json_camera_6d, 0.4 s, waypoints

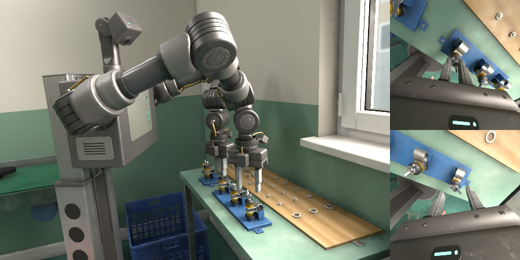R 167 175 834, 7 98 19, 82 5 -57, 51. L 102 165 1045, 8 98 19, 68 9 -73, 17. Base. Camera 455, -7 -98 -19
{"right": {"position": [0.167, 0.175, 0.834], "rotation": [0.572, -0.196, 0.797, 0.817, 0.047, -0.575], "gripper": 0.051}, "left": {"position": [0.102, 0.165, 1.045], "rotation": [0.726, -0.186, 0.662, 0.683, 0.086, -0.725], "gripper": 0.017}, "base": [0.000, 0.000, 0.000]}

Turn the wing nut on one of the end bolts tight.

{"right": {"position": [0.166, 0.175, 0.834], "rotation": [0.572, -0.196, 0.797, 0.817, 0.047, -0.575], "gripper": 0.051}, "left": {"position": [0.103, 0.177, 1.046], "rotation": [0.727, -0.182, 0.663, 0.683, 0.089, -0.725], "gripper": 0.000}, "base": [0.000, 0.000, 0.000]}
